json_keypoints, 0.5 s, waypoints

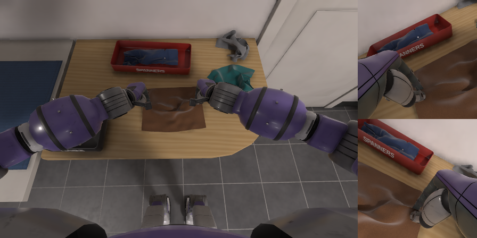R 428 -71 56, 0 18 -98, 100 3 0, 0, tips 15 39 123, 16 54 125, 6 45 63, -10 43 56. L 416 122 55, 1 -18 -98, -100 -3 -1, 0, tips 17 -40 124, 19 -54 125, 7 -45 63, -10 -43 55. Base. Head 0 66. Camera 89 0 639, 41 0 -91, 0 -100 0
{"right": {"points": [428.2, -92.3, 173.8, 418.1, -71.4, 55.6, 438.1, -70.8, 55.7], "thumb": [14.8, 38.9, 123.5], "index": [16.4, 54.0, 124.5], "middle": [6.4, 45.1, 62.6], "ring": [-10.3, 43.2, 55.9]}, "left": {"points": [414.9, 142.5, 173.1, 406.1, 121.2, 54.9, 426.1, 121.8, 55.0], "thumb": [17.1, -40.2, 124.0], "index": [18.8, -53.7, 124.9], "middle": [6.6, -44.7, 62.7], "ring": [-9.8, -42.9, 55.4]}, "base": [0.0, 0.0, 0.000], "head": [-0.001, 1.153]}

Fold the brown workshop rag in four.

{"right": {"points": [416.9, -86.6, 222.1, 405.0, -66.0, 104.1, 425.0, -65.2, 103.9], "thumb": [15.4, 44.6, 121.5], "index": [17.5, 48.1, 122.5], "middle": [6.3, 44.2, 63.1], "ring": [-10.2, 41.5, 57.1]}, "left": {"points": [407.2, 149.3, 221.6, 395.9, 128.0, 103.7, 415.9, 128.8, 103.3], "thumb": [17.2, -55.4, 118.2], "index": [19.4, -39.5, 118.9], "middle": [6.6, -44.7, 63.1], "ring": [-9.8, -42.7, 55.6]}, "base": [0.0, 0.1, 0.000], "head": [-0.001, 1.150]}
